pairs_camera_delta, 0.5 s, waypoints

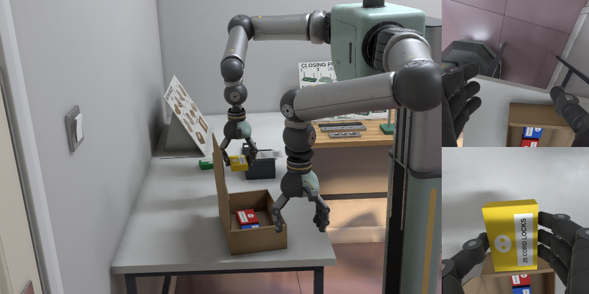R 61 47 1789, 6 94 35, 99 -8 6, 51, tips 0 -37 144, 23 32 146, 0 32 146, -23 31 146. L 195 192 1317, 5 94 35, -99 10 -13, 86, tips 0 52 145, 23 -50 147, 0 -51 147, -23 -51 147. Base. Camera 1598, -6 -94 -34

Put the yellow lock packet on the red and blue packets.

R: position x=+25 y=+78 z=-188 rotation rx=-0.4 ry=-2.3 rz=-1.1 grip=-15 thumb thumb_x=+0 thumb_y=+9 thumb_z=-2 index index_x=+0 index_y=-6 index_z=-1 middle middle_x=+0 middle_y=-5 middle_z=-1 ring ring_x=+0 ring_y=-6 ring_z=-1 | L: position x=+0 y=+0 z=-1 rotation rx=+0.0 ry=+0.0 rz=+0.0 grip=+1 thumb thumb_x=+0 thumb_y=+0 thumb_z=+0 index index_x=+0 index_y=+1 index_z=+0 middle middle_x=+0 middle_y=+0 middle_z=+0 ring ring_x=+0 ring_y=+0 ring_z=+0 | base forward=+0 left=+0 turn_left=+0.0
